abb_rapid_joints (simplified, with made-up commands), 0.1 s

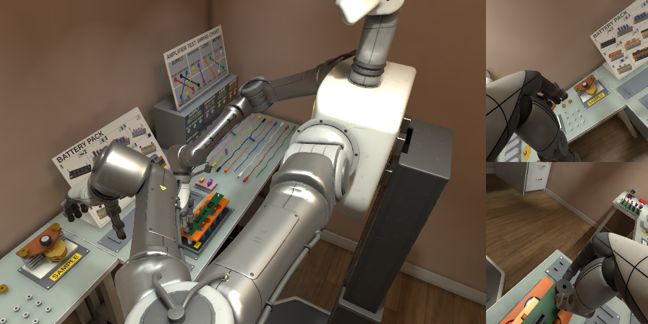R joints 59 22 -84 91 89 -48 -33, 462 94 111, -17 -6 -98, -26 96 -1, 10, tips 15 32 134, 16 69 135, 7 48 68, -11 46 60. L joints -15 97 6 144 53 -58 64, 464 401 423, 0 0 -100, -100 0 0, 104, tips 9 10 133, 25 -112 135, 7 -113 135, -11 -113 131. Torso joints 929. Base. Camera -19 739 1013, 33 -71 -62, -89 -46 5
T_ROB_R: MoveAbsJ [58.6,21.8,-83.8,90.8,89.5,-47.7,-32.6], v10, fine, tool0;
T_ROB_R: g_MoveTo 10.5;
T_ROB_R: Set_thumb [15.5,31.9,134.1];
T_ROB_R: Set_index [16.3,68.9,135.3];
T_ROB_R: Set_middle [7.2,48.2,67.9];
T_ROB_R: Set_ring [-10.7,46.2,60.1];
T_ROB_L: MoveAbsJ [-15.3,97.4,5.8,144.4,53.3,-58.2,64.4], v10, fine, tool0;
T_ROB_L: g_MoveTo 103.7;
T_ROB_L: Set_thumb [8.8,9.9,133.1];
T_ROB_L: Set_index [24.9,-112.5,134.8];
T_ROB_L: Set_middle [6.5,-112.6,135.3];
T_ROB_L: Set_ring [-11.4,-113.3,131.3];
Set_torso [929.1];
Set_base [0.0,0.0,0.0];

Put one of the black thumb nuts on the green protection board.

T_ROB_R: MoveAbsJ [58.0,21.4,-84.0,89.8,89.4,-47.4,-33.5], v50, fine, tool0;
T_ROB_R: g_MoveTo 0.0;
T_ROB_R: Set_thumb [13.5,42.5,130.8];
T_ROB_R: Set_index [18.0,57.8,132.3];
T_ROB_R: Set_middle [7.1,48.3,67.9];
T_ROB_R: Set_ring [-10.7,45.4,60.8];
Set_base [-0.1,0.1,0.0];
